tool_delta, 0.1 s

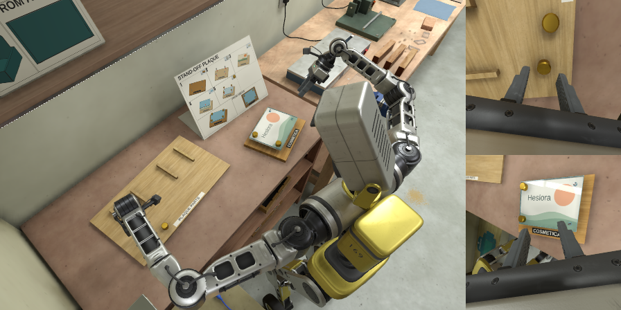R 275 822 909, -53 81 -24, 14 37 92, 43. L -298 971 368, 0 100 0, 60 0 -80, 42. Base. Camera 1030, 0 81 58, 100 0 0

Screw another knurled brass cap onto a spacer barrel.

R500500500500500500500 L500500508500500500491 B500500500
